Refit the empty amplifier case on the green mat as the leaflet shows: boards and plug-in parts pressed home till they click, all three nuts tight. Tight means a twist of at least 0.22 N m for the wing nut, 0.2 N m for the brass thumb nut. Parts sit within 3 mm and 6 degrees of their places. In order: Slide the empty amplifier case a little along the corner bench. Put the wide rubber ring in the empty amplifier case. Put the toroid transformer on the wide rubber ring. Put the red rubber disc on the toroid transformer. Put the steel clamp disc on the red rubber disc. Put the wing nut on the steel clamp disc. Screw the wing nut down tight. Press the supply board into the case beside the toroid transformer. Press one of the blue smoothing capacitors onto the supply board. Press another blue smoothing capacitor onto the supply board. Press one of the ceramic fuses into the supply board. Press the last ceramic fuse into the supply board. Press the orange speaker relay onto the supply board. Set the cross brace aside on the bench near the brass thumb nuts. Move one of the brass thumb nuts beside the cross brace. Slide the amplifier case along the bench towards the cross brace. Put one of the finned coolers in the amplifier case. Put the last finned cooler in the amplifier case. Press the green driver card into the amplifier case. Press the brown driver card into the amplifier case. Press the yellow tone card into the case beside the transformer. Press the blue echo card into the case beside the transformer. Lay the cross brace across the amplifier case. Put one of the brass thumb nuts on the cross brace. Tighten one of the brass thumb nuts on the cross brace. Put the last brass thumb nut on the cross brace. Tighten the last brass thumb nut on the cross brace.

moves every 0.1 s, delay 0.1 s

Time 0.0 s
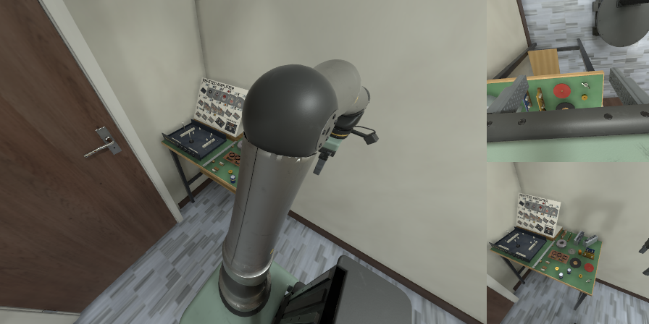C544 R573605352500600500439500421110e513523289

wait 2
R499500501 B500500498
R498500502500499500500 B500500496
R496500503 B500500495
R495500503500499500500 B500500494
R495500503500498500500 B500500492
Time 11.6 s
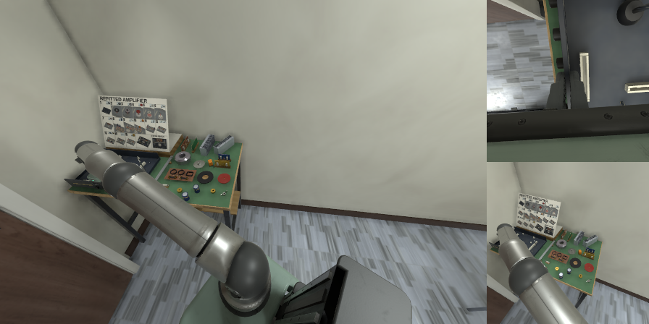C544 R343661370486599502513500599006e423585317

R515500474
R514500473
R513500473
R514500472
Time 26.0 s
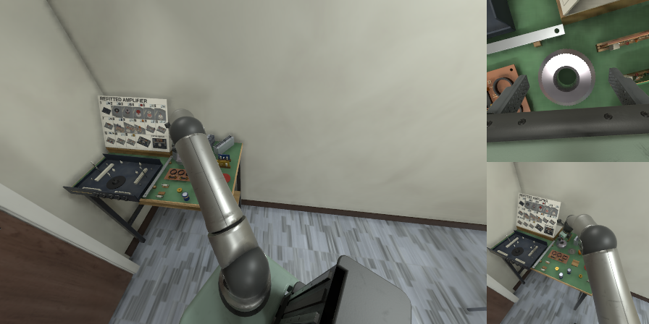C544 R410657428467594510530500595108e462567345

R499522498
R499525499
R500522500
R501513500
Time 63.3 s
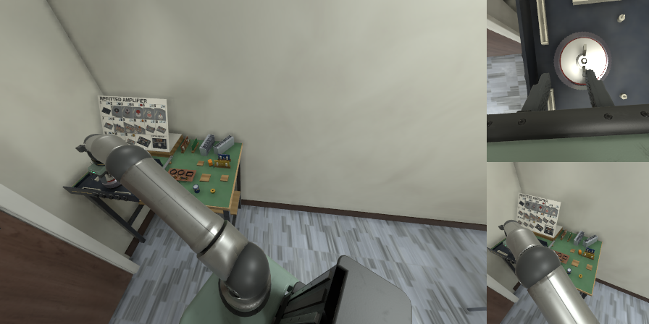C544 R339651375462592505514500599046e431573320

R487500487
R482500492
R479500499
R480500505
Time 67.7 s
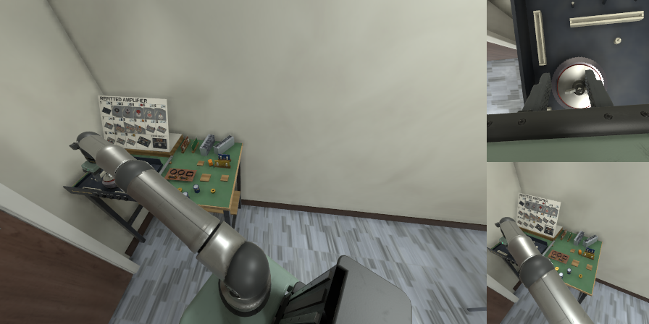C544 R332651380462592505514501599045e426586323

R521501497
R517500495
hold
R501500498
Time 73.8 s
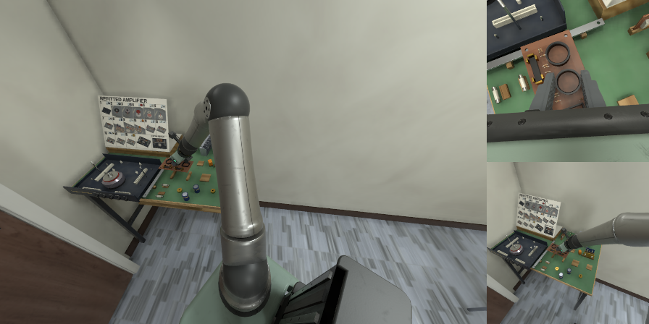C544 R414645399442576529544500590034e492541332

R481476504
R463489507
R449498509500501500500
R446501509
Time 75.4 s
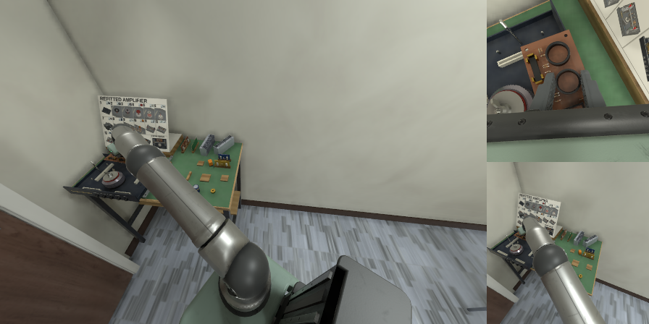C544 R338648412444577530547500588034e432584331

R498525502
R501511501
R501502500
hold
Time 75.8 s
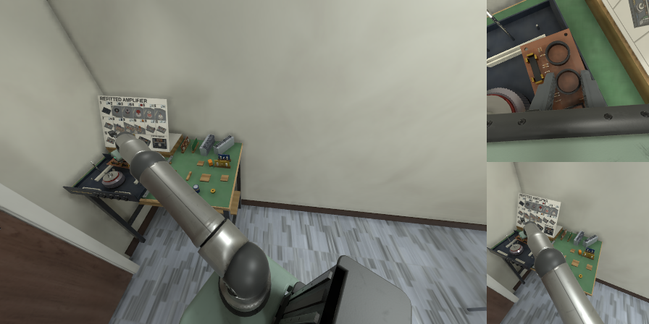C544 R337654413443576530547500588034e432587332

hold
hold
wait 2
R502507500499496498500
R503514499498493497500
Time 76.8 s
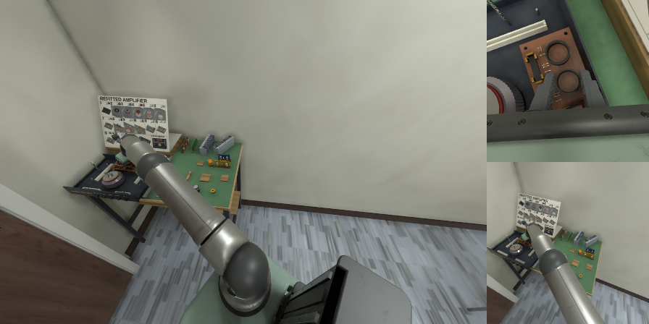C544 R338662413443578524540501592034e433593335

R499509501
R499508501
R500507501
hold
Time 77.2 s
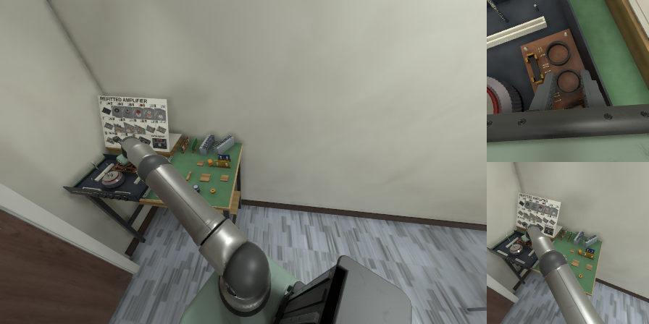C544 R338663413442578525540501592034e432595336

hold
hold
R500504502
R501502501
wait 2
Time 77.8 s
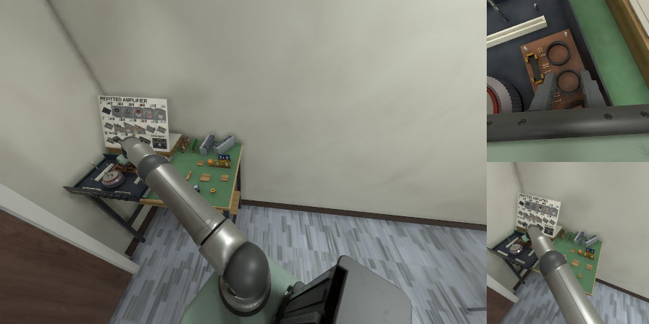C544 R338663412442578525540501592034e432594335

R501502501500500499514
R501502501500500499506
R501499502500501500500
R501485501
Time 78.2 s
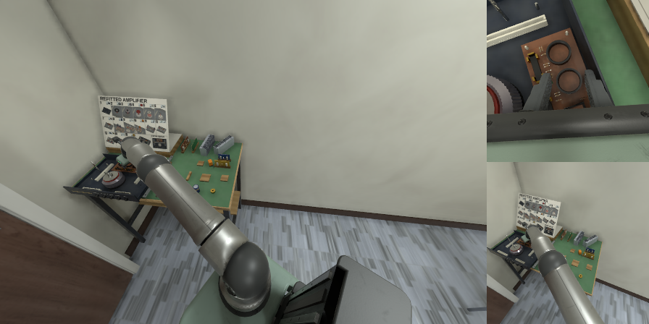C544 R338664412443578525540500592039e432594335

R500468500
R500459500
R502461499
R514470492500499501500
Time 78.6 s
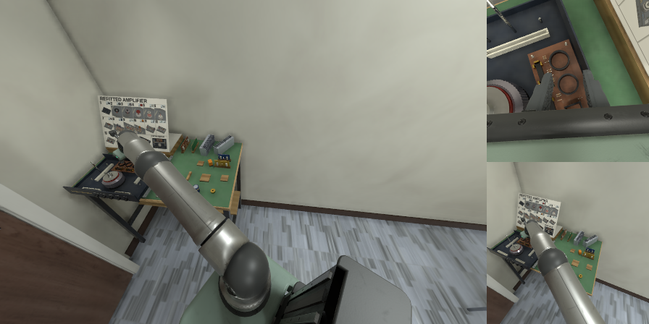C544 R338653413443578525541501591040e433589334

R528482485501499502500e523445492
R538491479501499502500
R542497476501498502500
R543500475501498502500
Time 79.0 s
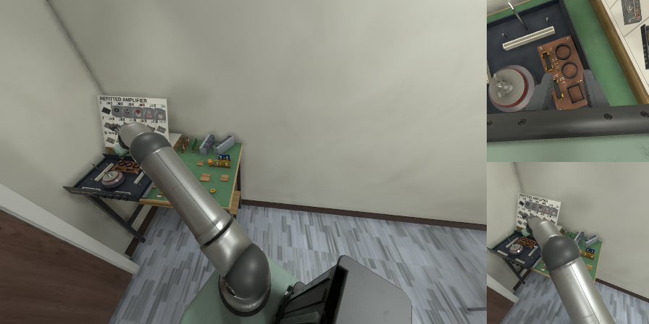C544 R349643407441576525540501592040e442568330

R544501474500498502500
R544501474500498502500
R545500475501498502500
R545500476501498502500
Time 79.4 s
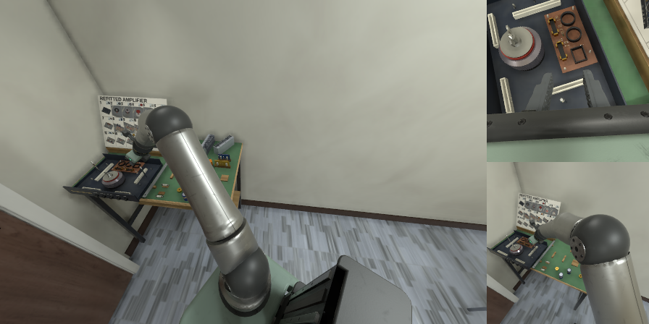C544 R368643395437574525537500593040e461550330

R544501476500498502500
R544501476500498503500
R544501475500498503500
R545500476500498503500
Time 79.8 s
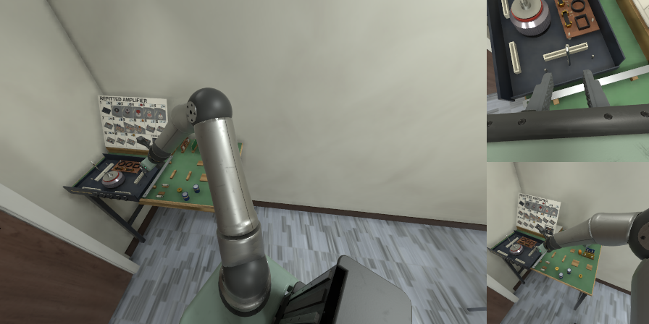C544 R390643383434571525535500594040e494544335

R544500476500498503500
R544499476500498503500
R543499476500498503500
R542501477500499503500e555510494
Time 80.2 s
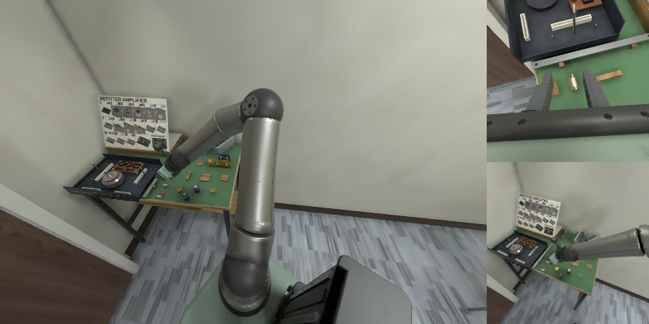C544 R407643373431568524532500595040e515546337

R542504478500499503500e553513493
R535514481500498503500e548523501
R528524486e539533510
R516529491500499501500e526536517
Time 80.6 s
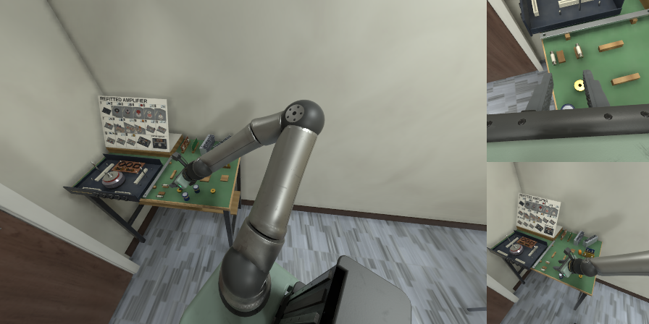C544 R425645363428565523530500595040e538553335

R507528495
R502519499
R501507500
R500501500
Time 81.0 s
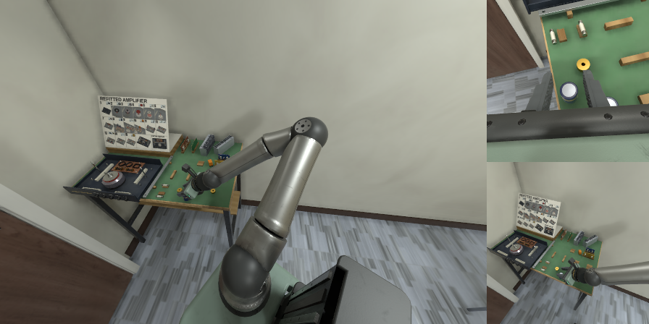C544 R430657360427564523529500596040e547567341

hold
hold
hold
R500509499
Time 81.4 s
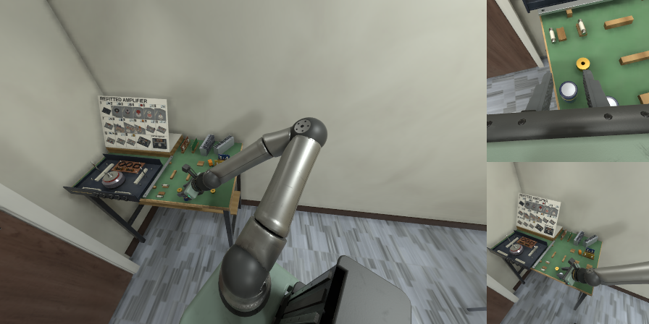C544 R430657360427564523529500596040e546567342

R501518499
R501521499
R500518499
R500510500
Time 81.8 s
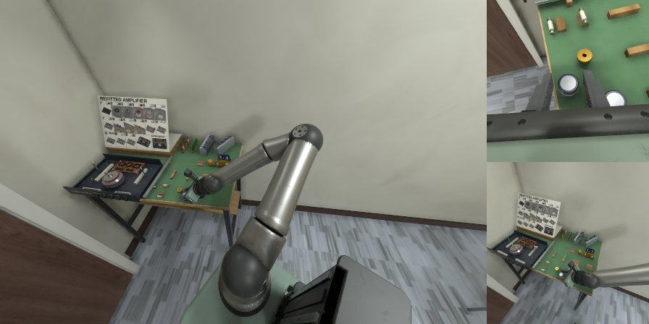C544 R430665360427564522529500596040e548576347

hold
R500500500
hold
R500500500500500500460
hold
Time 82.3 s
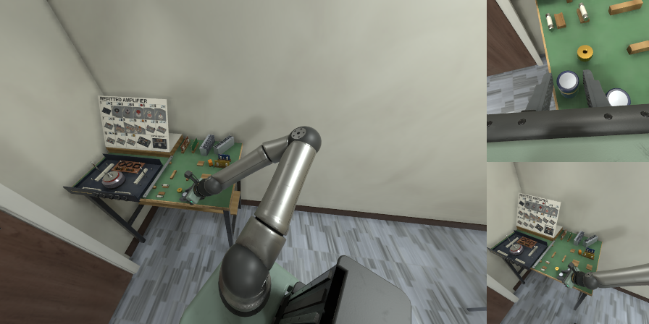C544 R430666360427564522529500596040e548577347

hold
hold
R500498500
R500487500
R500474500
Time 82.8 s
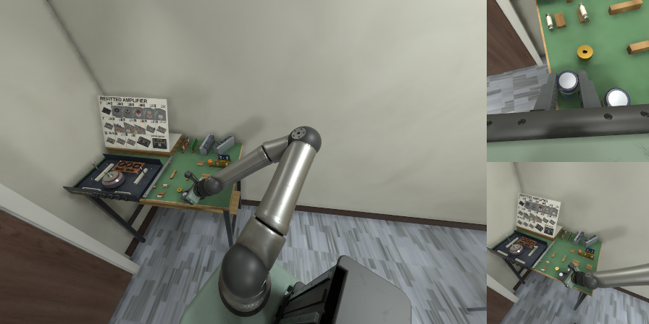C544 R430665360427564522529500596026e548577347

R500469500
R500468500
R500468500
R500468500
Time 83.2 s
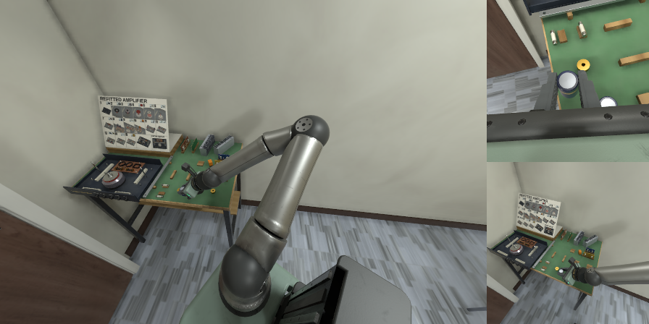C544 R430653360427565523530500596026e546562338

R498468501
R494470503
R479481511
R463492519
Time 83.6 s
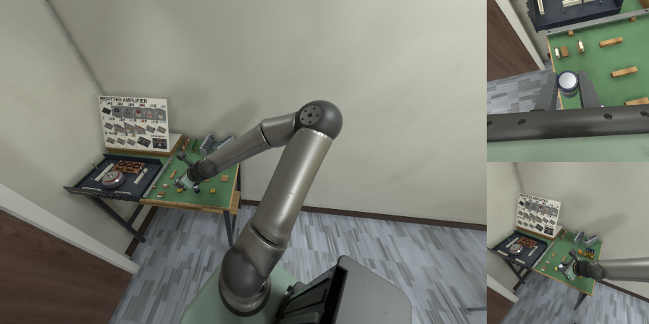C544 R428638361427565523530500596026e538546327

R455498523500501501500
R454499523
R454500524
R454500524
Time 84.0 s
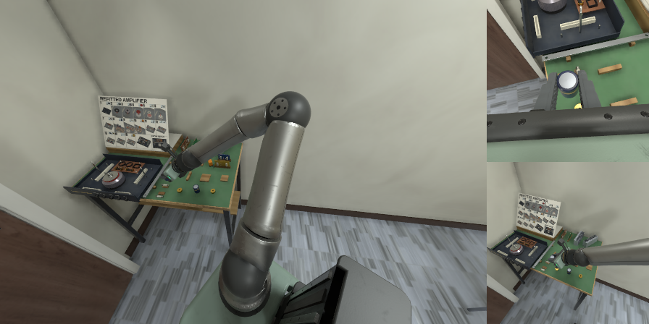C544 R411637370426564523530501595026e524546334

R454500524
R454500524
R454500524
R454500524
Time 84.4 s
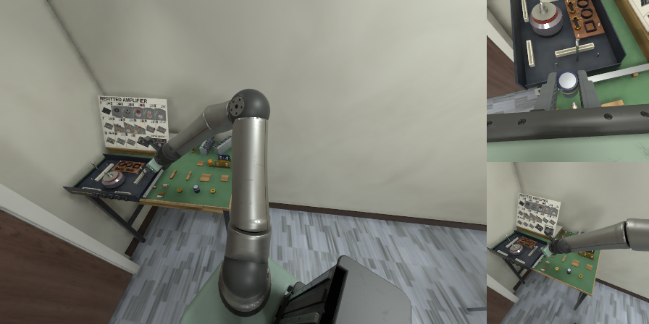C544 R390637380426564523530501595026e502547339

R454501525
R454501525
R454501524
R454501524e449520495
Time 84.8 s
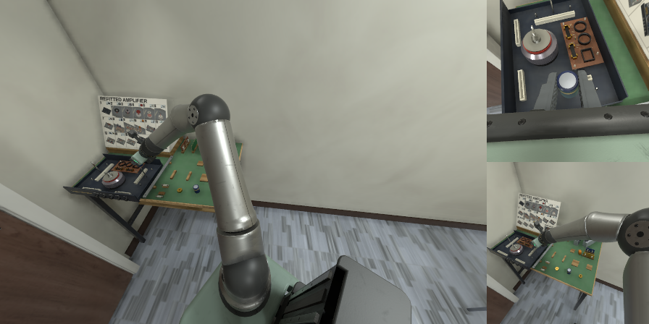C544 R367637392426564522530501595026e472552337

R454501525e452526497
R454501526e454532498
R454501525e455537498
R455503525e456545499
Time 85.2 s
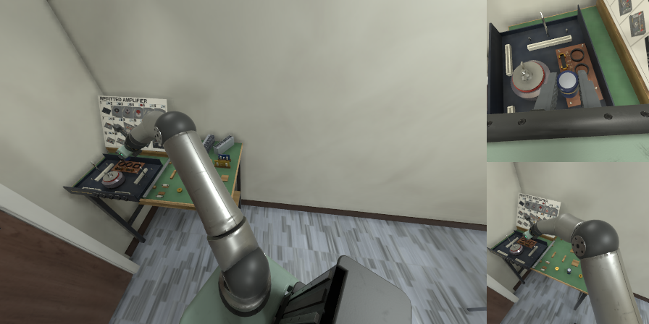C544 R347636403427564522530501595026e451565336

R458509523e461554503
R463518520501501500500
R473528515
R483535510
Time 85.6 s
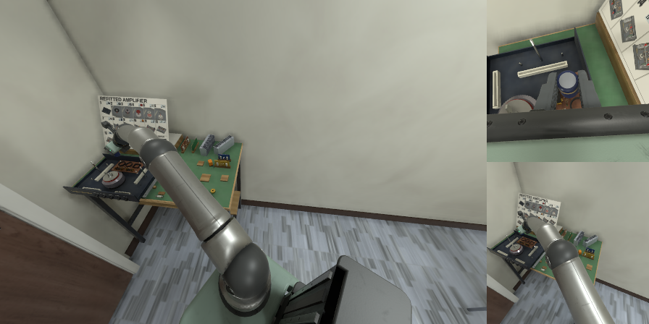C544 R331639411427564523530500595026e438584337

R493535507
R498531503
R500518501
R501507501
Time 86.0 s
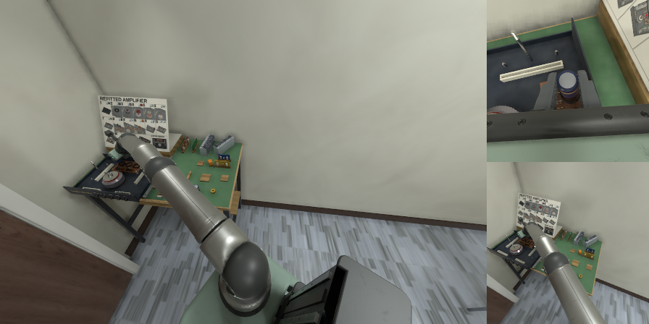C544 R326653414427564524531500595026e434601339

R501501501
hold
hold
R500503500
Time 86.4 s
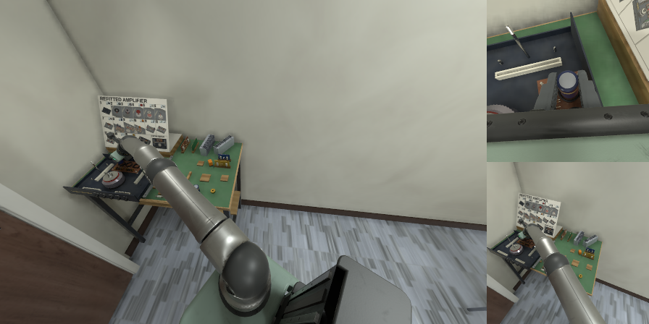C544 R326655414427564524531500595026e434602339

R500506500499500499500
R500507500
R500507500
R499507500
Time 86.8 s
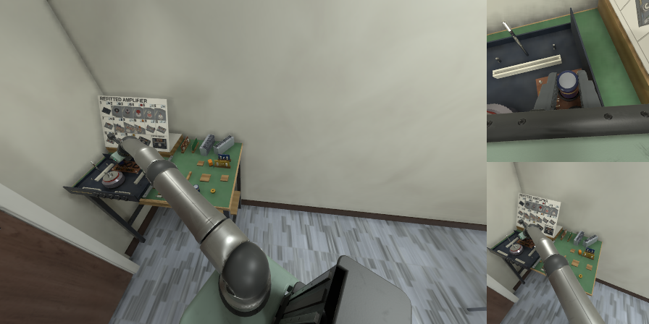C544 R326658414428565523531500595026e433605339

R498507500
hold
hold
hold
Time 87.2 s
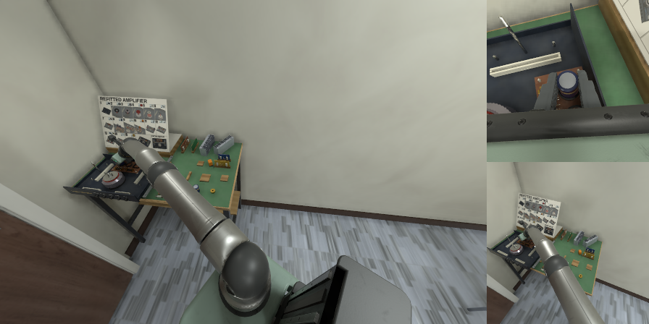C544 R326659414427565523531500595026e433606339

R499503500
R500501500
hold
hold
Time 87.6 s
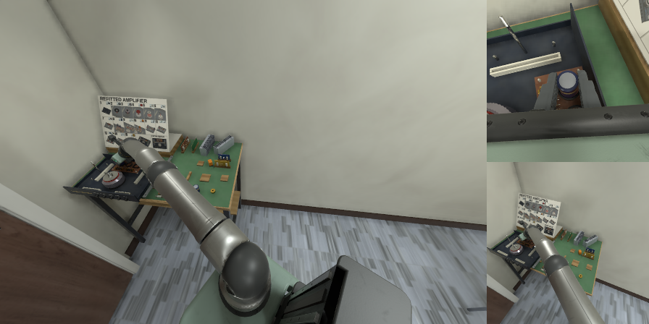C544 R326659414427565523531500595026e433605339

R500501500500500500514
R500501500500500500512
R500497500
R500482500
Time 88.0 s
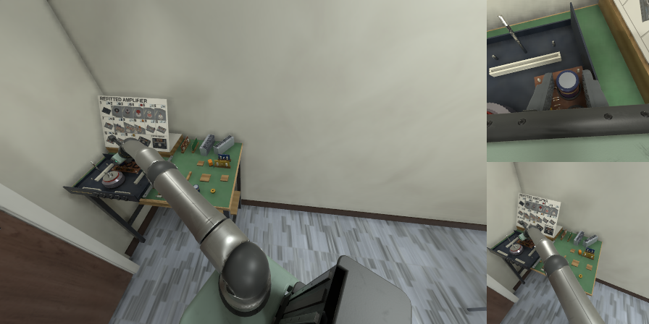C544 R326659414427565523531500595038e433605339

R501467500
R509461497
R518465493
R531478489499500499500
